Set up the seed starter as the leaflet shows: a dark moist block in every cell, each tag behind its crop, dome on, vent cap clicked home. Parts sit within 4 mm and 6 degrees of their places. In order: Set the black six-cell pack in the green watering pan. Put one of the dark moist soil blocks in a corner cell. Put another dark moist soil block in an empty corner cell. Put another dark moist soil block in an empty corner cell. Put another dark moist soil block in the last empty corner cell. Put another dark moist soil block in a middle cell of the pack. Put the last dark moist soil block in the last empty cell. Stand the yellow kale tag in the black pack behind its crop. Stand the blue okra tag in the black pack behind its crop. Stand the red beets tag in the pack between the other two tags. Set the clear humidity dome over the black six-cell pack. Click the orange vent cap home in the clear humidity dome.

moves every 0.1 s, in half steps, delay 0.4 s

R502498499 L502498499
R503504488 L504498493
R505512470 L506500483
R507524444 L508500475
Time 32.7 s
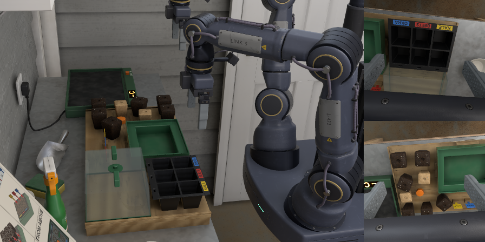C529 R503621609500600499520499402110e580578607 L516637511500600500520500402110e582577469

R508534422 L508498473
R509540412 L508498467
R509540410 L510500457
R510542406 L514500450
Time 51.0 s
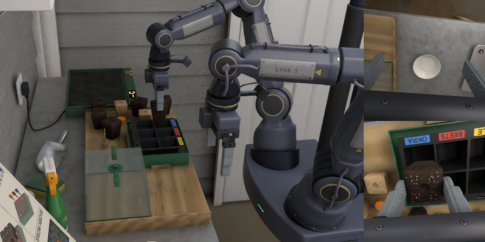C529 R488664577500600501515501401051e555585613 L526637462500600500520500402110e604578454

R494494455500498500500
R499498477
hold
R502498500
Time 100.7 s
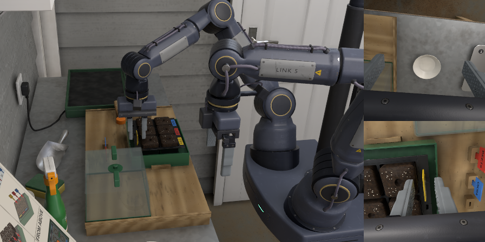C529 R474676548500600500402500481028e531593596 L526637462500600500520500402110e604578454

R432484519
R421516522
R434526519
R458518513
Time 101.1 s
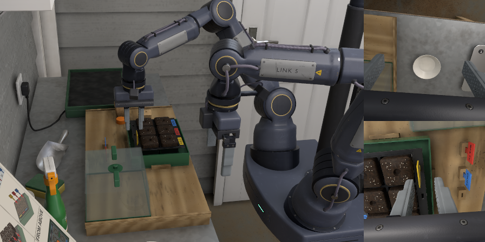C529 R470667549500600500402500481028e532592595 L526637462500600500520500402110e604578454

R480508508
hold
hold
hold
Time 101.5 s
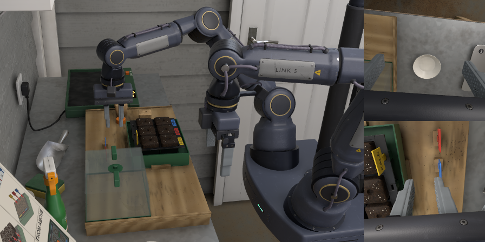C529 R455669553501600500402501482028e523599593 L526637462500600500520500402110e604578454

R490516498
R480536497500502500500
R480554499500504500500
R484560500
R494552501
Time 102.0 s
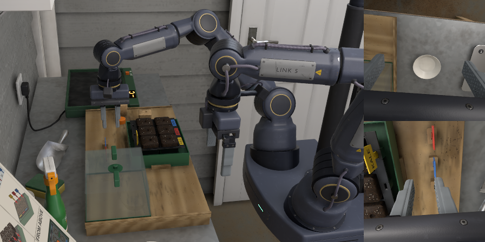C529 R454670554500600500402500482028e521601592 L526637462500600500520500402110e604578454

R500540500
R502520500
hold
hold
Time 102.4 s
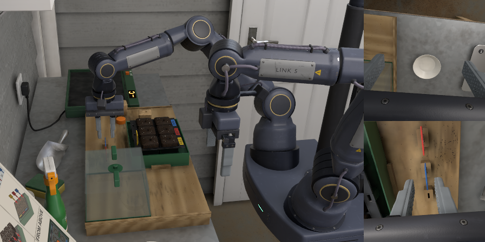C529 R449683553501600500401501484028e516607590 L526637462500600500520500402110e604578454

hold
hold
R502498500500500500472
hold
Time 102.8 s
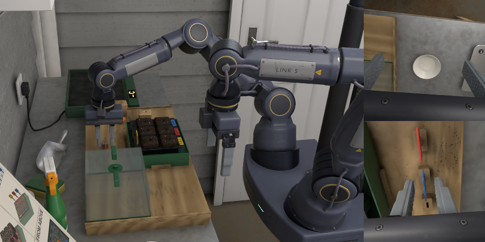C529 R449687553500600500401500484028e515608590 L526637462500600500520500402110e604578454

hold
hold
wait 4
R502478500e501500504
R503454503
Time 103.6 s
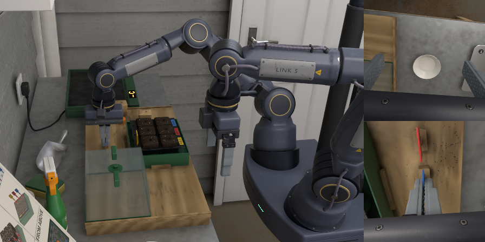C529 R449687553500600500401500484001e515608590 L526637462500600500520500402110e604578454

R511430513
R525418526
R541436551500498500500
R557462571
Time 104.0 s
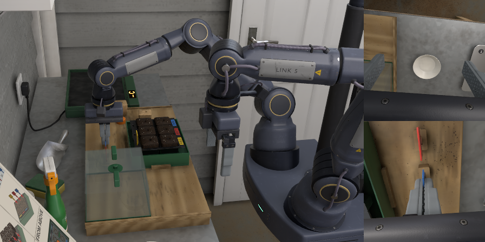C529 R449683553500600500401500484001e515608591 L526637462500600500520500402110e604578454

R564478577500498500500
R562482574500498500500
R550486559
R533490541
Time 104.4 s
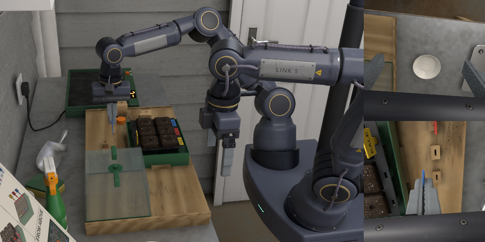C529 R455669562500600500402500483001e523600595 L526637462500600500520500402110e604578454

R518496521
hold
hold
hold
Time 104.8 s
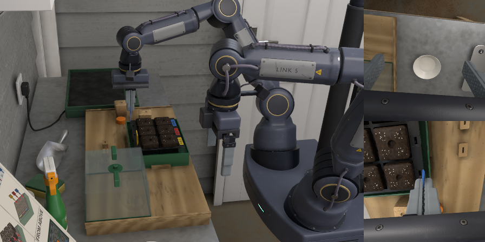C529 R468666577499600500402499482001e539590606 L526637462500600500520500402110e604578454

R502512500500498500500e492508506
R502526500
R502530500
R500526498
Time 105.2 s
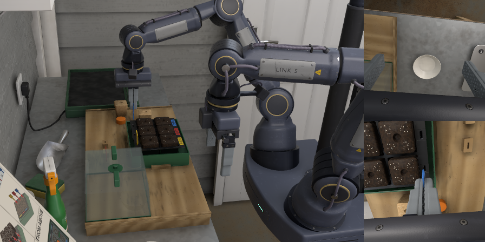C529 R468666578500600500402500482001e539590606 L526637462500600500520500402110e604578454

R502522499
R502518500
R502514500
R502512500
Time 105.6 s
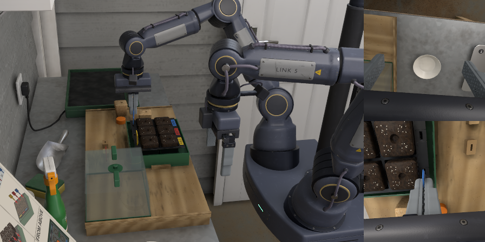C529 R468672577500600500402500481001e537592607 L526637462500600500520500402110e604578454

R502508500
hold
hold
hold
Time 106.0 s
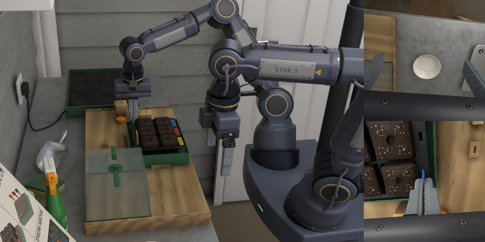C529 R468676577500600500402500481001e536592607 L526637462500600500520500402110e604578454

R502498499500500500527
hold
hold
hold
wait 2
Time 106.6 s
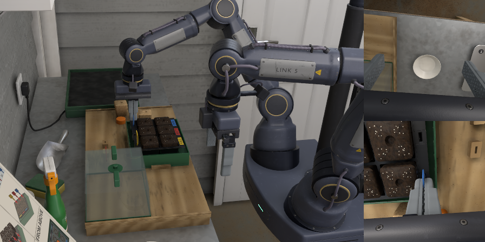C529 R468676577500600500402500481001e536593607 L526637462500600500520500402110e604578454

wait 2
R500476498
R498454491
R491450461
R480462427
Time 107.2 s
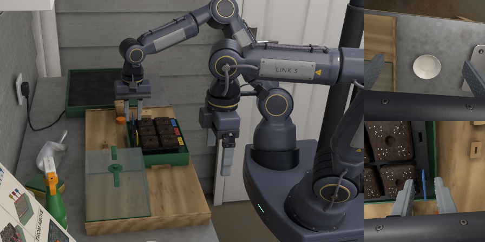C529 R468676577500600500402500481028e536593607 L526637462500600500520500402110e604578454

R473484405
R470504400
R470514400e443534445
R472514403e448538442
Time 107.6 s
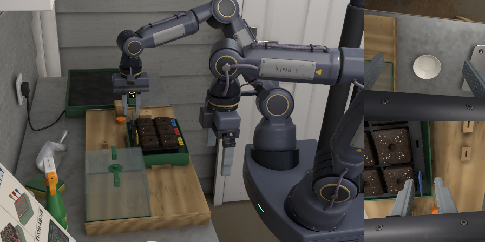C529 R466667569500600500402500481028e534592603 L526637462500600500520500402110e604578454

R477510423500502502500
R487506450
R496502474
R499500494
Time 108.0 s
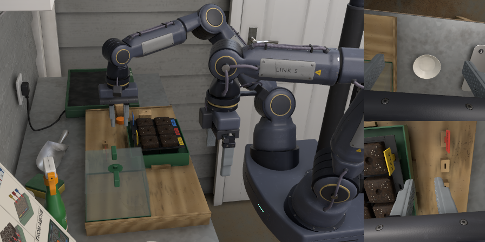C529 R459669550501600500402501481028e525597594 L526637462500600500520500402110e604578454

hold
hold
hold
hold
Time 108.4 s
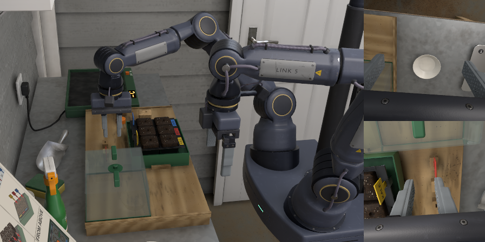C529 R456670540500600500402500482028e520602586 L526637462500600500520500402110e604578454

R501498502
hold
R501498502
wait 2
R492516500
R480536499
R478554499500502500500
R482560498
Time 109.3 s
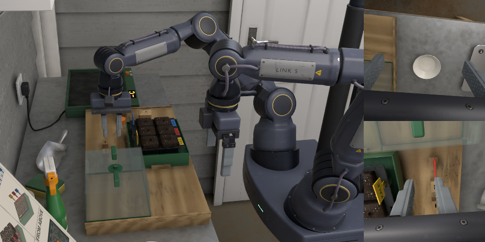C529 R456670540500600500402500482028e520602586 L526637462500600500520500402110e604578454

R492554498
R500538500500500500500
R502522500
R501504502
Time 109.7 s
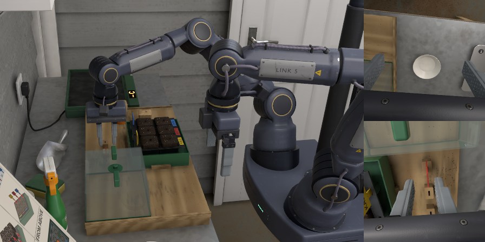C529 R452679540500600500402500483028e516606584 L526637462500600500520500402110e604578454

hold
hold
R502498500500500500472
hold
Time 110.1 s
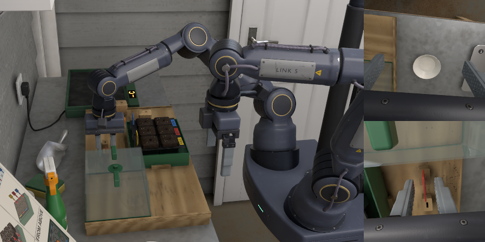C529 R451687540500600500402500483028e514609583 L526637462500600500520500402110e604578454

hold
hold
hold
hold
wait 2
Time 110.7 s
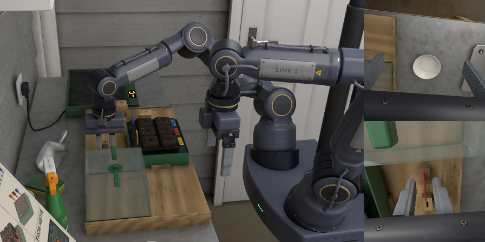C529 R451687540500600500402500483015e514609583 L526637462500600500520500402110e604578454

R502478500
R503454503
R513432513e517478516
R526424529
R543440551
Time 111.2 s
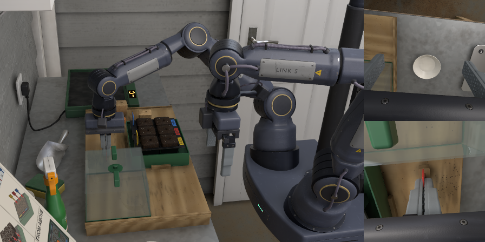C529 R451687540500600500402500483001e514609583 L526637462500600500520500402110e604578454

R556462567500498500500
R564474577
R563478573
R550484557
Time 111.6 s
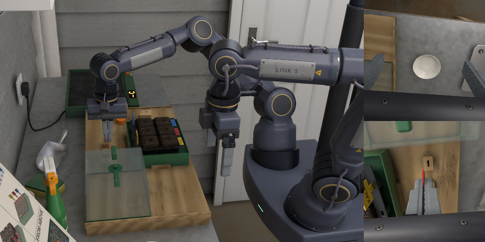C529 R454673543500600500402500483001e518603587 L526637462500600500520500402110e604578454

R534490539500498498500
R516496518
hold
hold
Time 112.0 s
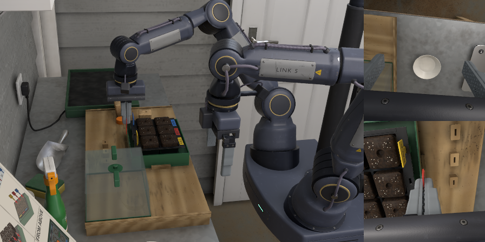C529 R467667558500600500402500482001e532593599 L526637462500600500520500402110e604578454

hold
R502512499
R502526499
R504530501
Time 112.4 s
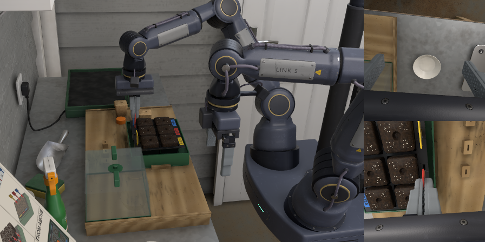C529 R471666563500600500402500481001e537590602 L526637462500600500520500402110e604578454

R504526501
R502522500
R502518500
R502514500
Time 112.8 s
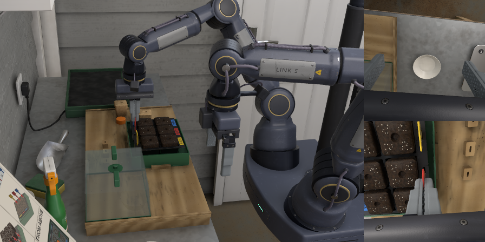C529 R471671563500600500402501481001e536591602 L526637462500600500520500402110e604578454

R502512500498500501500
R502508499
hold
hold
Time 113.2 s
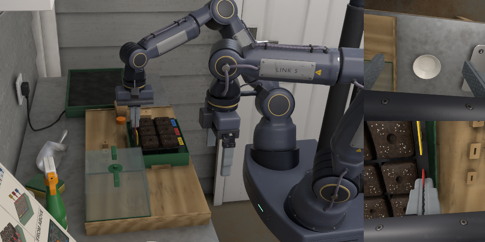C529 R471675563500600500402501481001e535592602 L526637462500600500520500402110e604578454

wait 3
R500498498
hold
R502498499
hold
hold
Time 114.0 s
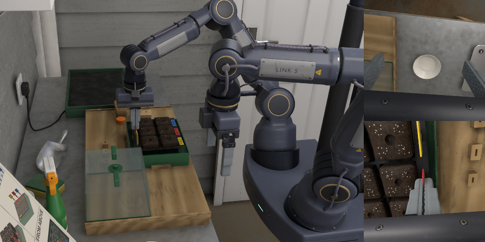C529 R471676563500600500402500481001e534592602 L526637462500600500520500402110e604578454

R502498499500500500527
hold
hold
hold
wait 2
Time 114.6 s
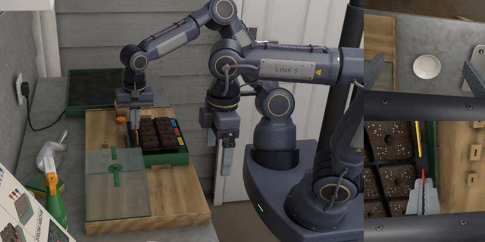C529 R471676563500600500402500481001e534592602 L526637462500600500520500402110e604578454

hold
hold
hold
hold
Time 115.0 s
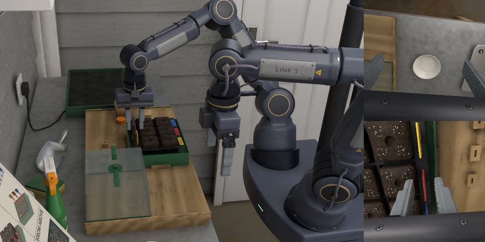C529 R471676563500600500402500481028e534592602 L526637462500600500520500402110e604578454

hold
hold
R504500501
hold
R501498502
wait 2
R501478494500500500508e501502502
R499456485e502498499
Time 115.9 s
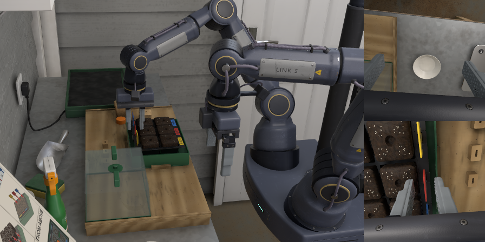C529 R471676563500600500402500481028e534592602 L526637462500600500520500402110e604578454

R495446460
R489448427
R485462408
R483472399
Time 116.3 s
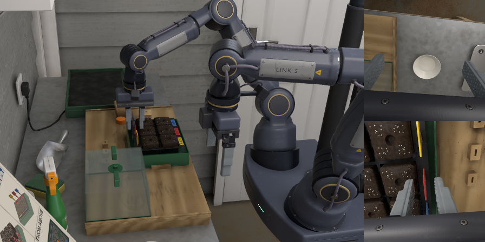C529 R471674562500600500402500481028e534592602 L526637462500600500520500402110e604578454

R482476395
R481476397
R483476399500502500500e463534421
R485478406e469536423
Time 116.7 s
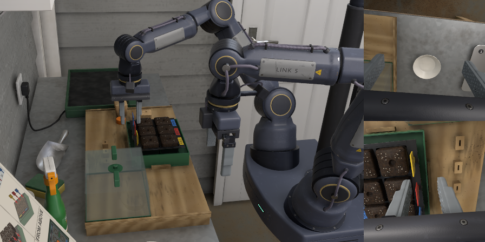C529 R468664549500600500402500481036e530593595 L526637462500600500520500402110e604578454

R488484423e477534431
R492490449500500502500
R497494477
hold
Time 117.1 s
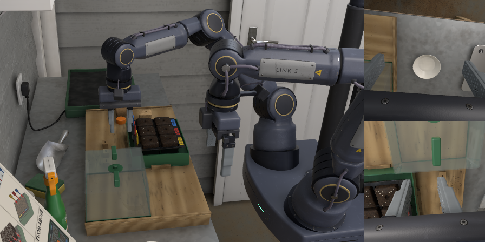C529 R464659526501600500402501482036e522599578 L526637462500600500520500402110e604578454

R501498502
hold
R501502502
R500518510
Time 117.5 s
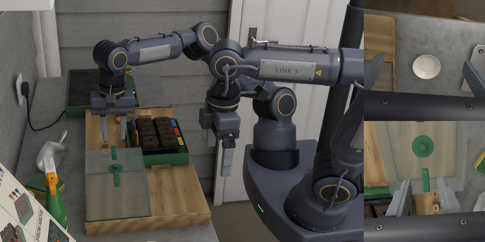C529 R462656513500600500402500482036e519604567 L526637462500600500520500402110e604578454

R497536520
R497554522
R500562518
R502556511
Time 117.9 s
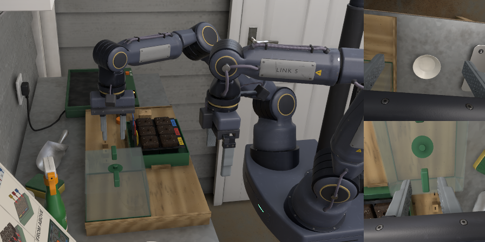C529 R461657514500600500402500482036e519604567 L526637462500600500520500402110e604578454

R501540504
R501520502
hold
R502498500
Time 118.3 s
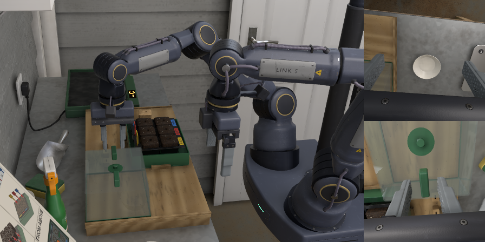C529 R461668517500600500402500482036e517604571 L526637462500600500520500402110e604578454

hold
R502498500500500500464
hold
hold
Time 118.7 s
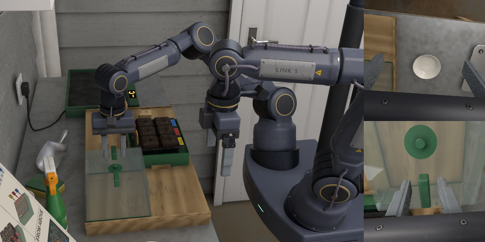C529 R461674518500600500402500482036e517605572 L526637462500600500520500402110e604578454

hold
hold
hold
hold
hold
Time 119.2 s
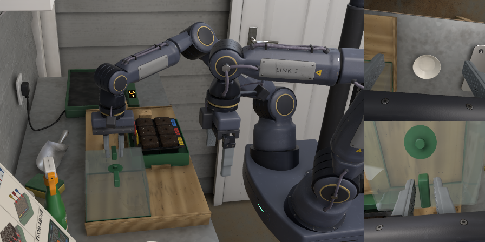C529 R461673518500600500402500482018e517605572 L526637462500600500520500402110e604578454

R502478500
R502452500
R502424500
R503404505
R510400519e514484503
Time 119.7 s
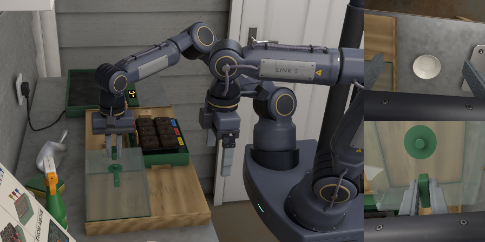C529 R461673518500600500402500482013e517605572 L526637462500600500520500402110e604578454

R516414537
R525440566
R536472589
R540492598
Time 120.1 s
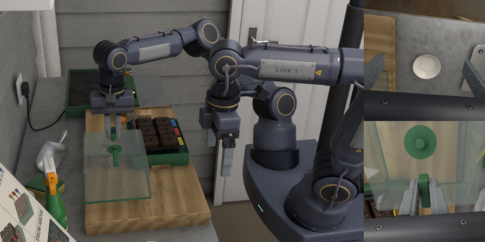C529 R461653519500600500402500482013e520602571 L526637461500600500520500402110e604578454

R540496600
R538498598
R540498600
R540498598
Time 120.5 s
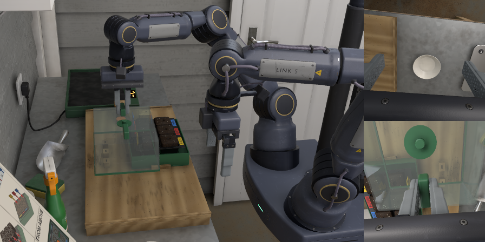C529 R467646533500600500402500482013e526595581 L526637462500600500520500402110e604578454

R540498598500502500500
R538498598
R536498591
R530498573
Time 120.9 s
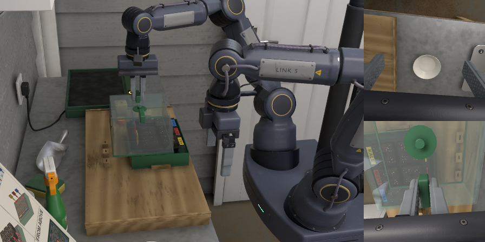C529 R475646555500600500402500482013e539587597 L526637462500600500520500402110e604578454

R521498548
R513498524
R504498507
hold
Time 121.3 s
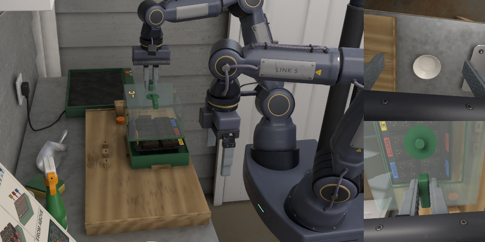C529 R483646576499600500402499483013e554582606 L526637462500600500520500402110e604578454

hold
R502518499
R502540499
R502554500
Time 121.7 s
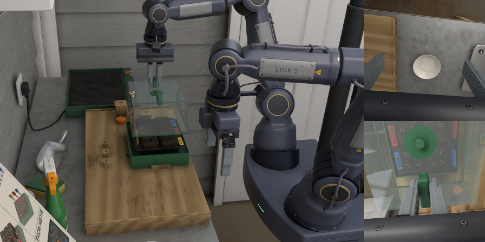C529 R485646580500600500402500483013e559581607 L526637462500600500520500402110e604578454

R502558500e486508509
R502548500
R504536501
R504524499
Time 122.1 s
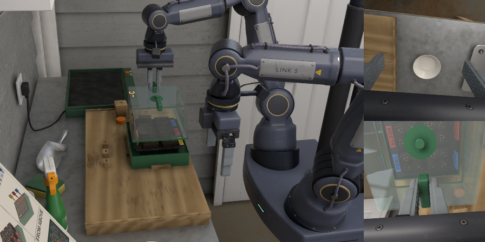C529 R485652580500600500402500483013e558582608 L526637462500600500520500402110e604578454

R502520499
R502512500
R502502500
hold
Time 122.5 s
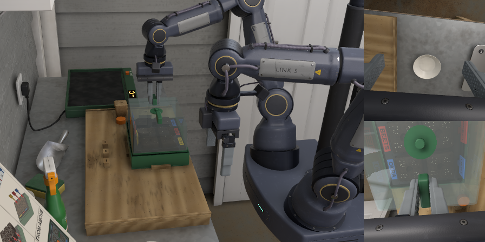C529 R485662580500600500402500483013e556583609 L526637462500600500520500402110e604578454

hold
R502498499500500500539
hold
R502498500
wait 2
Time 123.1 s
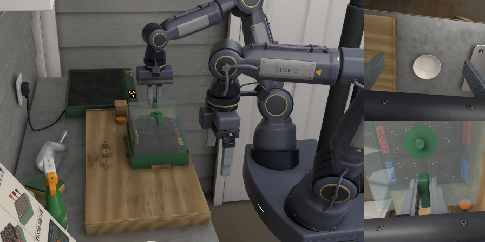C529 R485664580500600500402500483013e555583609 L526637462500600500520500402110e604578454

hold
hold
hold
hold
